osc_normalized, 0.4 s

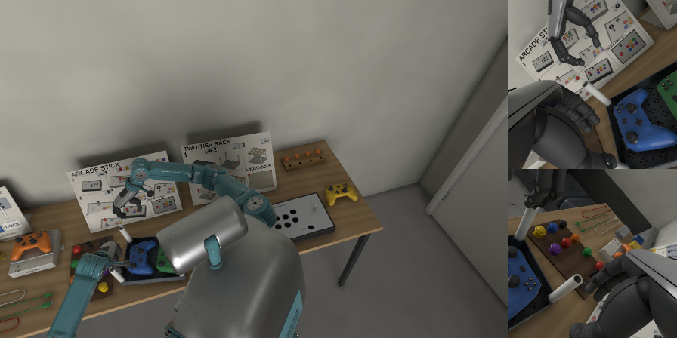R 610 -105 185, 0 0 -100, 57 82 -1, 42, tips 14 18 124, 21 75 125, 4 75 125. L 504 75 185, 1 0 -100, -76 65 0, 42, tips 15 -18 125, 21 -75 126, 4 -75 126. Base. Camera -172 241 1207, 33 -57 -75, -89 -46 -3

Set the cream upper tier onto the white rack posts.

[-0.157, -0.491, 0.014, 0.006, -0.004, 0.648, 0.12, 0.000, 0.000, 0.000, 0.000, 0.000, 0.000, 0.000, 0.000, 0.000, -0.368, -0.296, 0.012, 0.004, 0.001, -0.352, 0.13, 0.000, 0.000, 0.000, 0.000, 0.000, 0.000, 0.000, 0.000, 0.000, 0.000, 0.000, 0.000]
